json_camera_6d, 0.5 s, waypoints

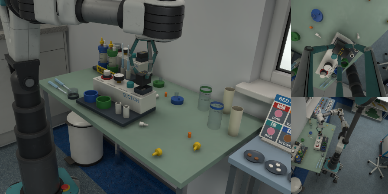R -3 -95 1161, -3 90 44, -66 31 -69, 39, tips 0 -25 199, 23 14 199, -23 13 200. Base. Camera 1394, 3 -90 -44
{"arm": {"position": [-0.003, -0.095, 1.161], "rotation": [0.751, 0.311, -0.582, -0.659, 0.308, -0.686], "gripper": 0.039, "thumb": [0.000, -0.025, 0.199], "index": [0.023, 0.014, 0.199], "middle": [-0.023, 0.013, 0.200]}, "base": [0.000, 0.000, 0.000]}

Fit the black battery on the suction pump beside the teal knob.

{"arm": {"position": [-0.003, -0.088, 1.163], "rotation": [0.748, 0.309, -0.587, -0.663, 0.306, -0.683], "gripper": 0.024, "thumb": [0.000, -0.016, 0.197], "index": [0.007, 0.006, 0.194], "middle": [-0.007, 0.006, 0.195]}, "base": [0.000, 0.001, 0.000]}
